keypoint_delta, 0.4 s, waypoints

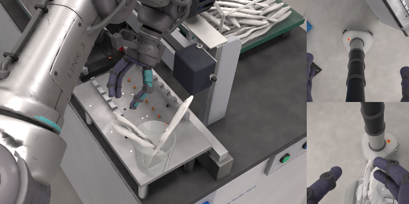R -29 542 473, -35 74 -58, -70 19 68, 32, tips 0 -22 96, 8 21 97, -8 21 97. L -268 362 535, 0 100 0, 98 0 -20, 83, tips 0 50 96, 8 -49 97, -8 -49 97. Camera 1657, 2 76 65, 100 -3 0

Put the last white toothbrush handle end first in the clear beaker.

R500500500503499497496501503t500500500i500500500m500500500 L500500500
